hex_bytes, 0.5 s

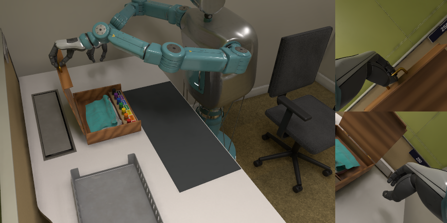R -326 787 1319, -15 98 -9, -84 -17 -51, 26, tips 15 26 124, 21 68 125, 4 67 125. L -406 619 990, -47 87 -17, 82 50 29, 0, tips 16 -37 124, 22 -50 125, 4 -51 124. Base. Camera 955, 3 65 76, 100 -5 0

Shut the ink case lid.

800800800800800800B8780080080080080080080080080081985F7A18197FD7FAFFF800800800800800800800800800800800800
